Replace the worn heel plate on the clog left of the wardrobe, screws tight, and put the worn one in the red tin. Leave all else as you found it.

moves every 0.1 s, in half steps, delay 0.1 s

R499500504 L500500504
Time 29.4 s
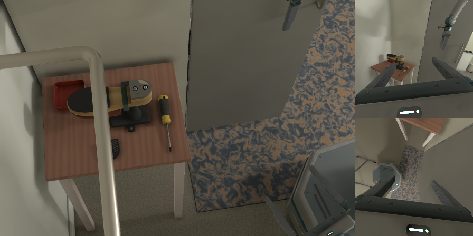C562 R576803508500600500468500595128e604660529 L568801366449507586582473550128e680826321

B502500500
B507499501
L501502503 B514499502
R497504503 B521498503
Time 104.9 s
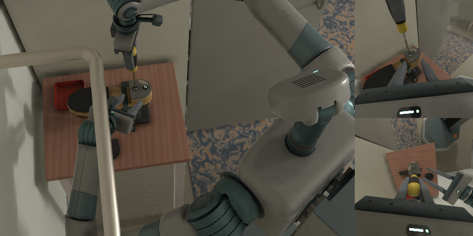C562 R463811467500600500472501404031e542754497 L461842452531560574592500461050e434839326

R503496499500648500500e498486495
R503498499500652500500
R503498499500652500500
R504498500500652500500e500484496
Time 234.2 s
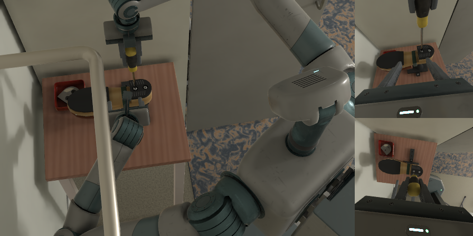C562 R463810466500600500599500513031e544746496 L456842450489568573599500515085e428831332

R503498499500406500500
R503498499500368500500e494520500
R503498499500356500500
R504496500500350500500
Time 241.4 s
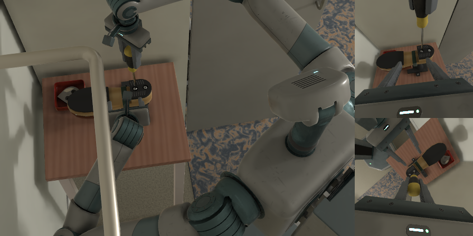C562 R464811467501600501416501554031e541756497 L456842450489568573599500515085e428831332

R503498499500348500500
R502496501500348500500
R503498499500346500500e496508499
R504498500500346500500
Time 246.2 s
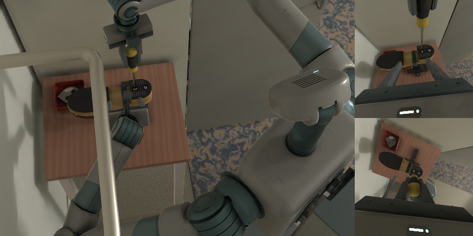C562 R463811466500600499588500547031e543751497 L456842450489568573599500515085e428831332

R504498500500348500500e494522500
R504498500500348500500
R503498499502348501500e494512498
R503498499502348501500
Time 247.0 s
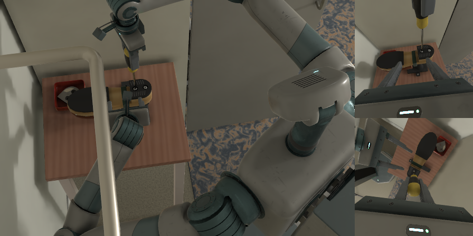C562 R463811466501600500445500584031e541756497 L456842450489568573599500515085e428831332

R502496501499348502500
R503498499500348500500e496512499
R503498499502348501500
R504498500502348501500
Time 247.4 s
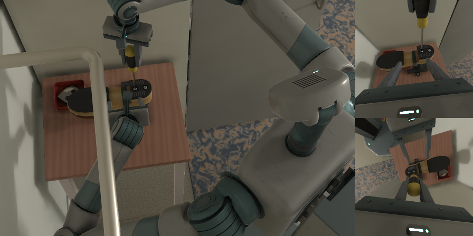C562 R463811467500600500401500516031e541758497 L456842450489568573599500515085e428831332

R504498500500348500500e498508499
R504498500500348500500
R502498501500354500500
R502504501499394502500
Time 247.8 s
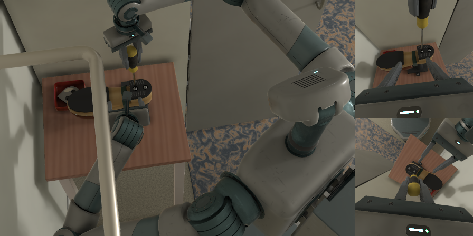C562 R464811467500600501422501438031e541759497 L456842450489568573599500515085e428831332

R503510499499446502500
R504510500500520500500
R504508501500582500500e498500499
R502508501500626500500e500498500
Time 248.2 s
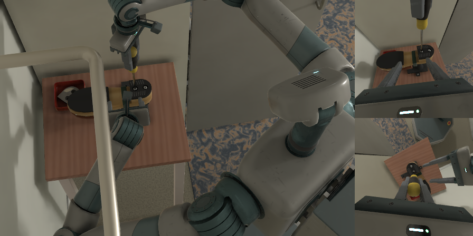C562 R464812466499600501453500412031e541761498 L456842450489568573599500515085e428831332

R502506501500644500500e497492497
R502506501500652500500
R504506501501654498500
R504506501500654500500
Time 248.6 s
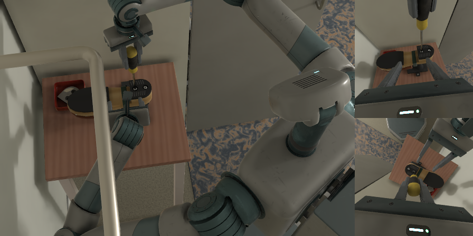C562 R463812466500600500407500463031e541760498 L456842450489568573599500515085e428831332

R504506500500654500500e498494499
R504506500500654500500
R504506500501654498500
R504506500499654497500e497492497
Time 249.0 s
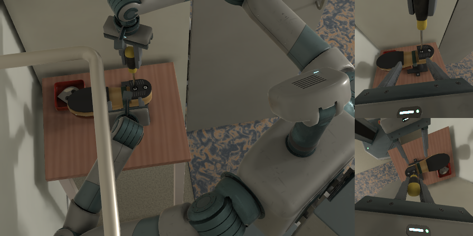C562 R463812466500600500410500544031e541758498 L456842450489568573599500515085e428831332

R504506500499654497500
R504506500499654497500
R504506500498656499500
R504506500498656499500e500494500
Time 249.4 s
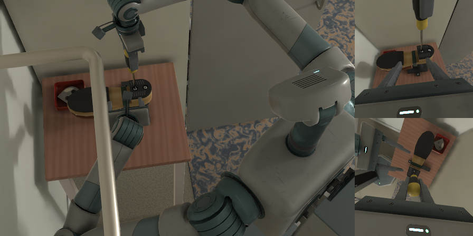C562 R463812466500600500471500596031e542757498 L456842450489568573599500515085e428831332

R504506500498654499500
R504506500498654499500
R503506499498654499500e501488498
R503506499498654499500
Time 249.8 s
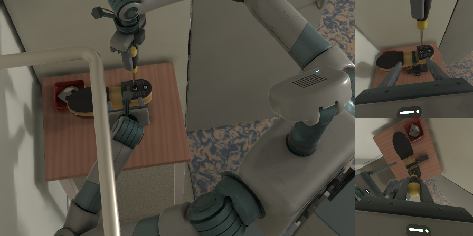C562 R463812467499600500552500586031e542755498 L456842450489568573599500515085e428831332

R503506499498654499500
R503506499498654499500
R503506499498648499500e503490499
R503506499498610499500
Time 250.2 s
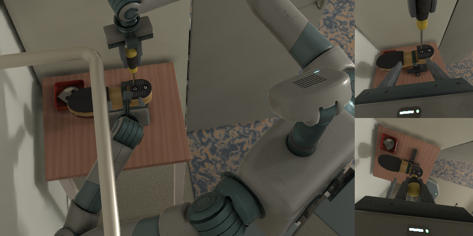C562 R463812467499600500598501520031e543752497 L456842450489568573599500515085e428831332

hold
hold
hold
hold
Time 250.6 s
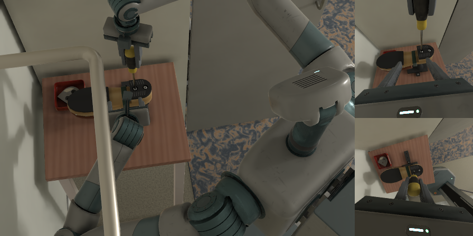C562 R463812467500600500596500474031e543751497 L456842450489568573599500515085e428831332

hold
R504506500499548502500
R504506500499586502500
R504498500499586502500
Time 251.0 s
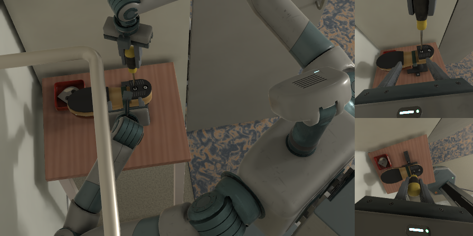C562 R463812467500600500595500469031e543750497 L456842450489568573599500515085e428831332

R503490499500548500500e500488496
R503490499500480500500e499496497
R503490499500418500500e496504499
R504492500500376500500e496514500
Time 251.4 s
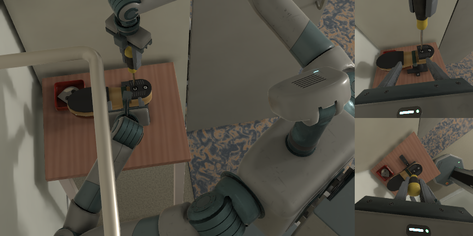C562 R463812467500600500581501441031e543749497 L456842450489568573599500515085e428831332

R504496500500358500500e497522503
R504498501500352500500
R503498499500348500500
R503498499500348500500e496522500
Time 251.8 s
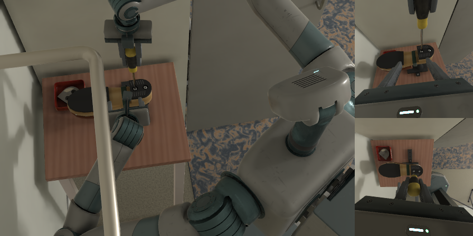C562 R463811466499600500600501508031e543751497 L456842450489568573599500515085e428831332

R504498500500348500500
R504496500500348500500
R504496500500348500500e494514498
R504498500500348500500
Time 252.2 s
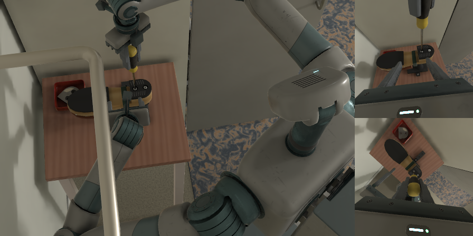C562 R463811467500600499562500579031e542754497 L456842450489568573599500515085e428831332

R503500499502348501500
R503498499502348501500e494514498
R503498499502348501500
R504496500500348500500
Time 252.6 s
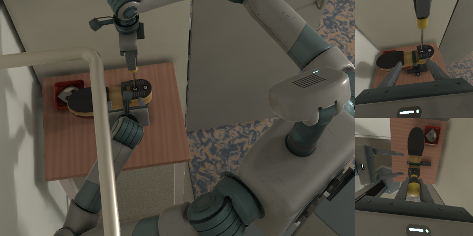C562 R463811466501600500483500599031e541757497 L456842450489568573599500515085e428831332

R504498500500348500500e494510498
R504498501500348500500
R502498501500348500500
R503498499500346500500e498510499
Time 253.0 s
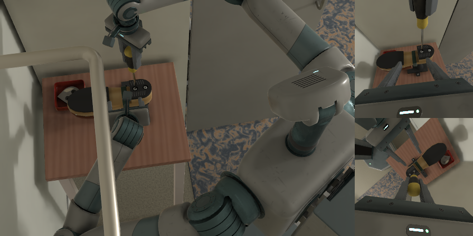C562 R464811467501600501416500554031e541758497 L456842450489568573599500515085e428831332

R503498499500348500500
R504498500499348502500
R504498500499348502500
R504498501499348502500e501508503
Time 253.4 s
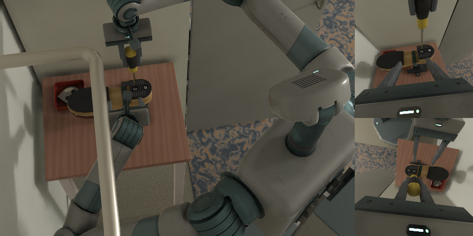C562 R463811466501600501403501474031e541760497 L456842450489568573599500515085e428831332

R502498501500354500500
R502504501500394500500
R503510499500446500500
R503512499500520500500
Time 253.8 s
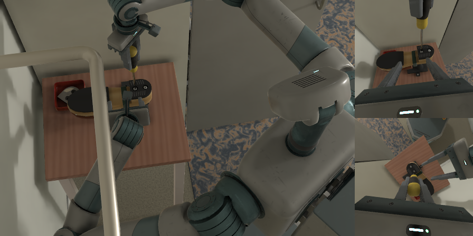C562 R463811467500600501449500414031e541761498 L456842450489568573599500515085e428831332

R504508500500582500500
R504508501500626500500e500502500
R504506501500646500500e500498500
R504506501500652500500
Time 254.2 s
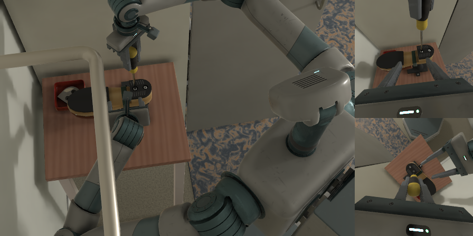C562 R463812466500600501429500429031e541761498 L456842450489568573599500515085e428831332

R504506500501654498500
R504506500501654498500e497496497
R504506500501652498500
R504506500501636498500
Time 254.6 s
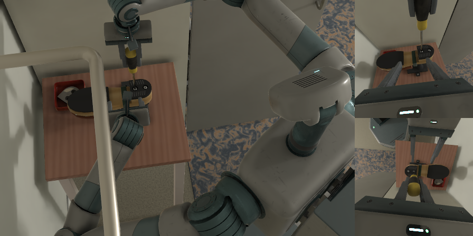C562 R463812466500600500400500503031e541760498 L456842450489568573599500515085e428831332

R504506501498618499500
R504506501498604499500e500500500
R504506501498596499500
R504506500501594498500
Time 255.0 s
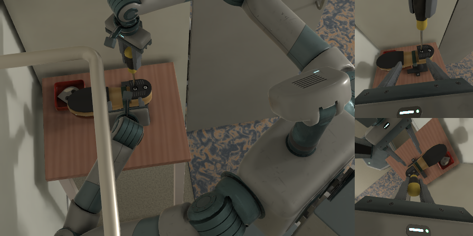C562 R463812466500600500425500566031e541760498 L456842450489568573599500515085e428831332

R504506500501592498500
R504506500501592498500e497494497
R504506500498592499500
R504506500498594499500
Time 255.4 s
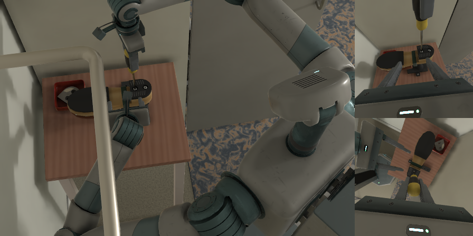C562 R463812466500600500465500594031e541759498 L456842450489568573599500515085e428831332

R504506500498594499500
R504506500499592497500
R504506500499592497500e497494497
R504506500498592499500
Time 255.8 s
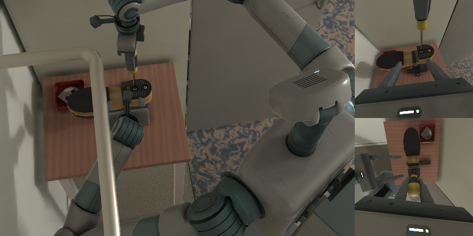C562 R463812467500600500514500599031e542757498 L456842450489568573599500515085e428831332

R505506498500594500500
R505506498500594500500
R503506499498594499500
R503506499498594499500
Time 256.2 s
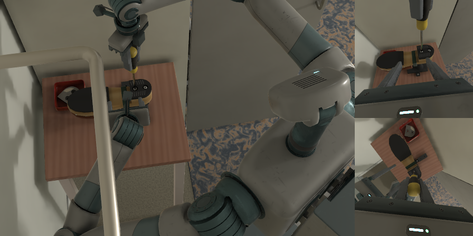C562 R463812466499600500559500581031e542756498 L456842450489568573599500515085e428831332

R503506499498592499500
R503506499498578499500
R504506500498562499500e500498500
R502498501500500500500
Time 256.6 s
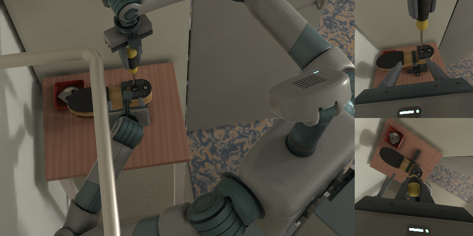C562 R463812466500600500588500547031e542755497 L456842450489568573599500515085e428831332

hold
hold
hold
hold
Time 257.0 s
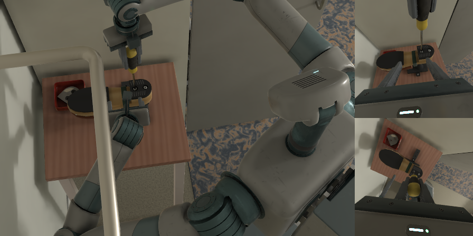C562 R463812467500600500589500546031e542755497 L456842450489568573599500515085e428831332

R504496500
R504486500499496502500
R503476497499490502500 L503498499500500500466
R497468490495490509500 L499498497503504499500
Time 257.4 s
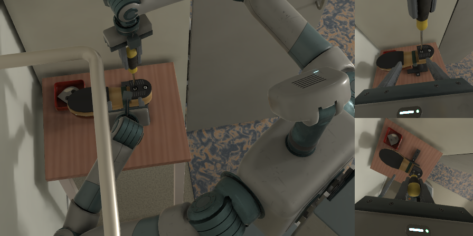C562 R463812467500600500588500547031e542755497 L456842450489568573599500515085e428831332

R491472479487494517500 L495498496505510498500
R491496471480492525500 L488498491510518497500
R495526466474488531500 L485496488512524496500
R502550467473482533500 L490496481514528497500
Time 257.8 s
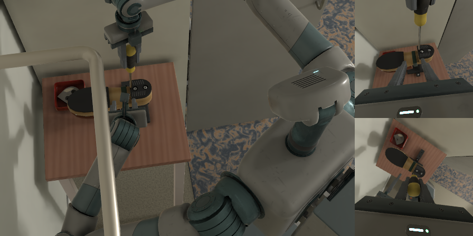C562 R462808464493600495586509551031e545755499 L455842449493566575599499510051e428830328

R507562469472480535500 L496494477515530495500
R512564468472480535500 L508492473515532495500
R516566470472480536500 L516492470517530495500
R517564470472480536500 L524492469517530495500
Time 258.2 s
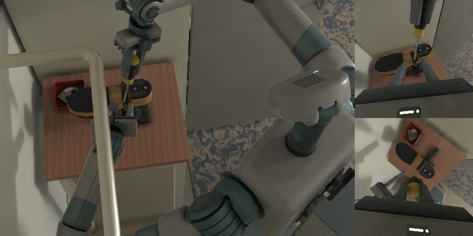C562 R462817459476595479576532556031e554769507 L454842446507561579600496494051e426825315

R519564471472480536500 L529494468515530495500
R522562470472480535500 L533494469515530495500
R526562471470478534500 L535498470515530495500
R528560470470478534500 L535500470515530495500
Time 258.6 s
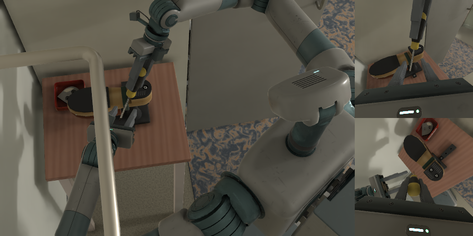C562 R464828454462584462561554558031e567787512 L457841441522553582597495477051e426820304

R532558471472478535500 L537500469515532495500
R535554468472480535500 L537502469515532493500
R539550470472480536500e580604485 L537504469515530493500
R544544467472480536500e580602479 L537506469517530494500
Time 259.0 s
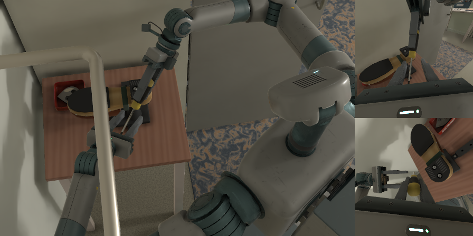C562 R469837449453569444543573554031e580805512 L463841436537546581592494461051e427817298

R548536469472480535500 L536506471517530495500
R546526472476484530500 L531508475514526497500
R541516477480488525500 L525506479510520497500
R529508485487492517500 L518502487507512498500
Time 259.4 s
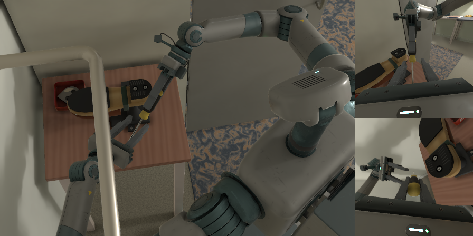C562 R475844444449550430523586545031e592821509 L468843432551538577584495447051e429819295

hold
hold
hold
hold
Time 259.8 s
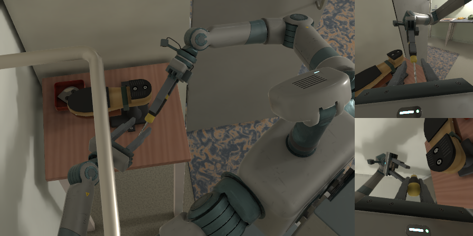C562 R479845443448543426515590541031e597826507 L470843430555535576582497442051e430821294

hold
hold
R501498496
hold
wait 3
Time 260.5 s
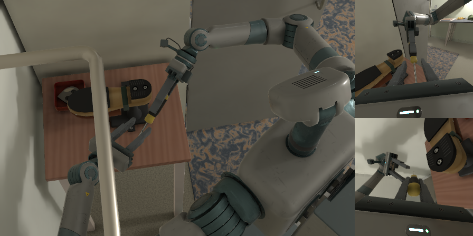C562 R479846442448543426515590541031e597826507 L470843430555535576581496442051e430821294

L508504507
L513508516
L521512525e496514533
L525514531499500502500
L526514533
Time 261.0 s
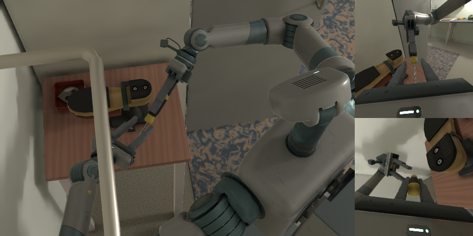C562 R479845442448543426515590541031e597826507 L471845433555535576581496442051e430822296

L527514531
L521510525
L515508516
L509504510
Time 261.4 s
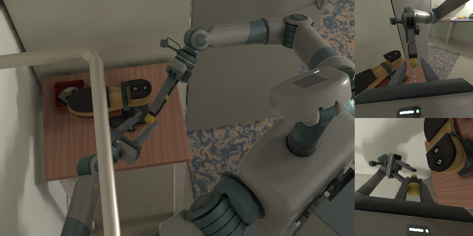C562 R479846442448543426515590541031e597826507 L475847438555536575581497442051e430825302

hold
hold
L503498499500500500460
L503498499500500500460
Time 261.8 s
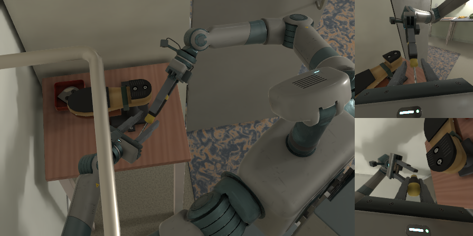C562 R479846442448543426515590541031e597826507 L476847439555536575581497442051e430826303

L503498499500500500460
L503498499500500500490
L503498499500500500490
L503498499500500500490
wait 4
R502498501500500500521
hold
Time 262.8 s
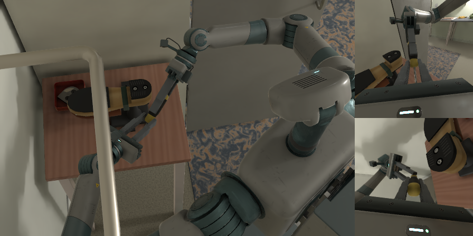C562 R479846442449543426515590541031e597826506 L476847438555536575582497442029e430826303

R503498499
hold
R508492507
R521482525
R537468550
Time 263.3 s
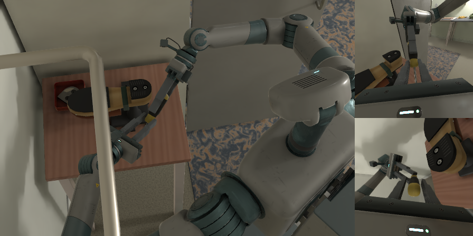C562 R479845442449543426515590541052e597826507 L476848438555536575581496442029e430826303

R555454576
R561450582 L510510497496496500500
R554456573 L521534495491486501500
R537470550 L532558495485478499500
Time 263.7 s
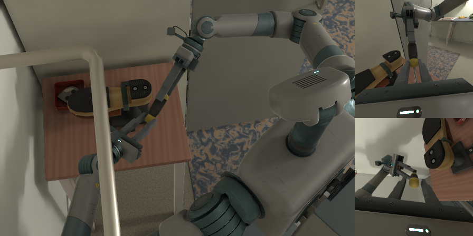C562 R485840452448543426515590541052e604822509 L476848438555536575582496442029e430826303

R520482527 L543570499481472499500e525542501
L548572507479468499500e549580512
L550570527477464500500e572614535
L547570547477460500500
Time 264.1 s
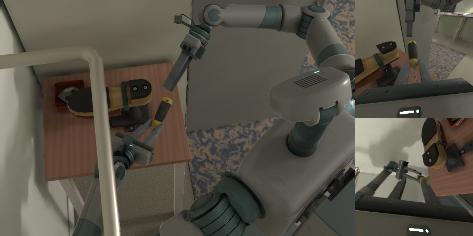C562 R490836459449543426515590541052e609820510 L482858438545543578588491454029e433831303

L537570567474456501500
L529570577474456501500
L515574580472454500500
L506578577474456501500
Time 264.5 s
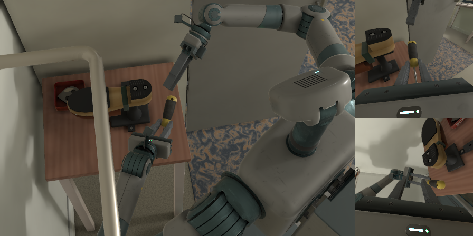C562 R490836459449543426515590541052e609819510 L488870447528554579596486475029e447851314

L498576568476460502500
L496568552480468501500
L496550533487478501500
L498534516
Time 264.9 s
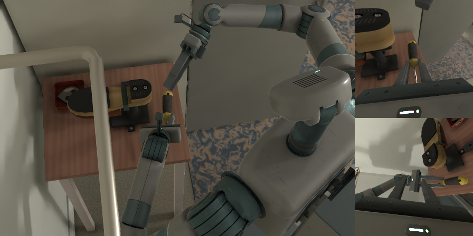C562 R490836459449543426515590541052e609819510 L489882459511565575599485499029e462864329

hold
L500506500
L499500497500500500500
hold
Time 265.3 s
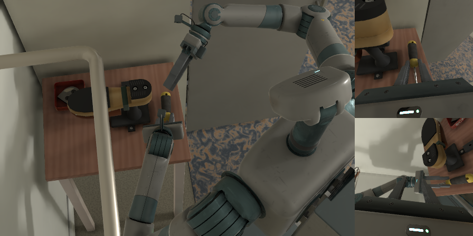C562 R490836459449543426515590541052e609819510 L489886461507567574599485505029e466867332

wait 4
R500498496 L499496497
Le489494502
hold
hold
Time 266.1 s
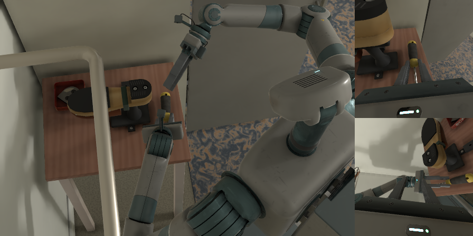C562 R490836459449543426515590541052e609819510 L488886461507567574599485505029e465866332

hold
R501498498
hold
L501502496
L501506496
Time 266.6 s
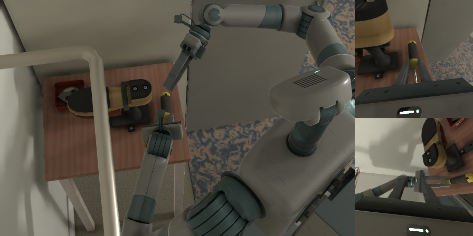C562 R490836459449543426515590541052e609819510 L488886461507567574599485505029e464866332

L501514496
L501520498
L501520498
L501516498
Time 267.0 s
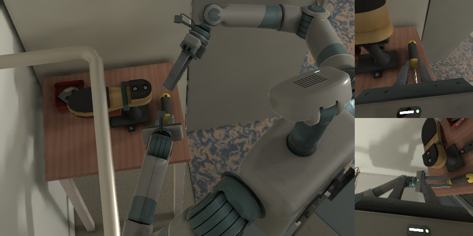C562 R490836459449543426515590541052e609819510 L488889460507567573599485504029e465866331

L501508498
L501504498
hold
hold
